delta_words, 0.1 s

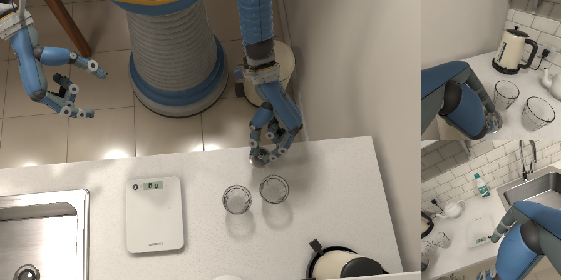R -336 866 413, 75 65 -7, -29 23 -93, 52, tips 27 21 198, 26 128 200, 11 70 120, -18 65 107. L 128 1037 294, -34 74 -58, -88 -4 47, 3, tips 26 -55 197, 29 -96 199, 11 -72 101, -18 -69 90. Camera 1126, -2 95 31, 100 2 0

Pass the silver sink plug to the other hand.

R right 19 down 32 near 19 tipnear 3 ccw 2 tipright 2 close 1t500501500i500500500m500500500r500500500 L left 19 up 50 away 3 tipaway 4 ccw 2 tipleft 7 close 3t501489497i502510497m500500500r500500500
